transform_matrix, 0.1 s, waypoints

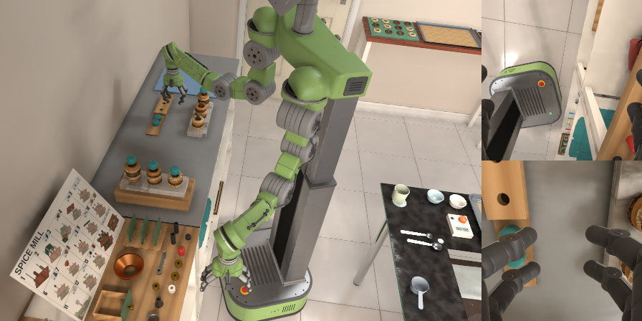R 379 -548 126, -1 0 -100, -94 34 1, 42, tips 18 -29 147, 18 29 147, -18 29 147, -18 -29 146. L 350 456 121, 0 0 -100, 97 -23 0, 126, tips 18 74 147, 18 -74 147, -18 -74 147, -18 74 147. Base. Camera 546 1088 1311, -22 -68 -70, -97 24 7
right matrix: -0.344 -0.939 -0.009 0.379 -0.939 0.344 -0.002 -0.548 0.005 0.008 -1.000 0.126; gripper: 0.042; thumb: 0.018 -0.029 0.147; index: 0.018 0.029 0.147; middle: -0.018 0.029 0.147; ring: -0.018 -0.029 0.146
left matrix: 0.228 0.974 -0.002 0.350 0.974 -0.228 -0.001 0.456 -0.001 -0.002 -1.000 0.121; gripper: 0.126; thumb: 0.018 0.074 0.147; index: 0.018 -0.074 0.147; middle: -0.018 -0.074 0.147; ring: -0.018 0.074 0.147
base: 0.000 0.000 0.000

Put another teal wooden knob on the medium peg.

right matrix: -0.344 -0.939 0.000 0.406 -0.939 0.344 -0.004 -0.535 0.004 -0.001 -1.000 0.108; gripper: 0.043; ring: -0.018 -0.029 0.147
left matrix: 0.227 0.974 0.004 0.350 0.974 -0.227 0.000 0.457 0.001 0.004 -1.000 0.121
